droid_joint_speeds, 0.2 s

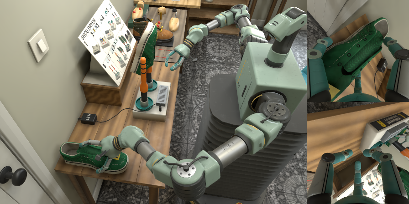R joints 15 89 -33 125 -93 33 140, 430 -316 91, 52 55 -65, 30 60 74, 31, tips 0 -24 147, 20 12 146, -21 12 147. L joints 87 48 -104 93 -152 56 54, 686 294 64, 72 0 -70, 70 0 72, 133, tips 0 75 147, 64 -37 146, -64 -37 147. Torso joints 267. Base. Camera 369 772 951, 10 -67 -73, -99 -15 1

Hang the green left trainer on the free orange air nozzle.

[0.00, 0.00, 0.00, 0.00, 0.00, 0.00, 0.00, 0.78, 0.000, 0.000, 0.000, 0.000, 0.000, 0.000, 0.000, 0.000, 0.000, -0.01, -0.01, 0.01, -0.02, 0.00, -0.01, 0.00, 0.07, 0.000, 0.000, 0.000, 0.000, 0.000, 0.000, 0.000, 0.000, 0.000, 0.000, 0.000, 0.000, 0.00]
